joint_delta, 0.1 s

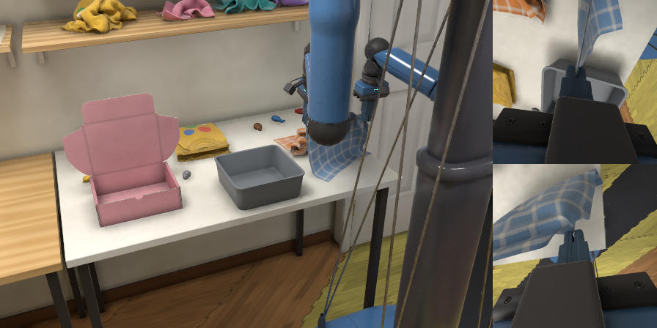R joints -20 -8 116 -2 -101 20, 386 -111 954, 11 0 -99, 0 -100 0, 2. L joints -24 -8 119 -5 -101 -67, 397 95 980, 21 0 -98, -98 0 -21, 2. Torso joints 817. Base. Camera -831 763 1584, 82 -31 -48, -37 -93 -3

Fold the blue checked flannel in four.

R488480536497479513499 L488482547494474508498 B500500500
